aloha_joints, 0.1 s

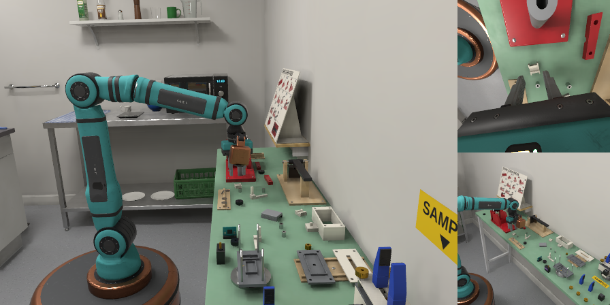R joints -7 -8 113 0 75 78, 559 60 63, 0 0 -100, 95 32 0, 37. Camera 761 -1204 490, -17 95 -26, 98 17 -3
[-0.122, -0.146, 1.976, -0.003, 1.309, 1.365, 0.34]

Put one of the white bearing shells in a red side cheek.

[-0.123, -0.141, 1.996, -0.003, 1.284, 1.366, 0.34]
